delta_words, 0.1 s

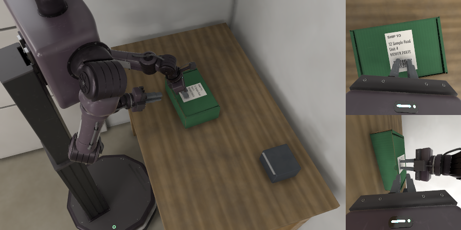R -61 1105 856, 90 24 36, 23 -97 9, 14. L 58 1138 904, 37 93 6, 13 1 -99, 19. Base. Camera 1235, 0 82 57, 100 0 0

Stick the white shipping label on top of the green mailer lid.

R right 1 tipaway 0 L down 8 away 1 tipaway 0 B500500500
